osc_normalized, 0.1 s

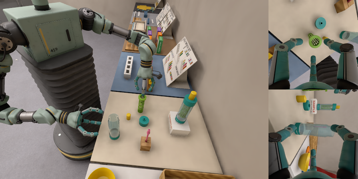R 455 -79 885, 77 62 -17, 43 -29 85, 107, tips 0 -62 146, 53 31 147, -53 31 147. L 519 217 959, 18 -19 -97, 50 -83 25, 67, tips 0 42 147, 36 -21 147, -36 -20 147. Base. Camera 825 -289 1511, -43 59 -68, 76 64 7

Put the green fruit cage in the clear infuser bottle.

[0.000, 0.000, 0.000, 0.000, 0.000, 0.000, -0.51, 0.000, 0.000, 0.000, 0.000, 0.000, 0.000, 0.000, 0.000, 0.000, 0.012, -0.019, 0.000, 0.075, 0.063, 0.012, 0.06, 0.000, 0.000, 0.000, 0.000, 0.000, 0.000, 0.000, 0.000, 0.000, 0.000, 0.000, 0.000]
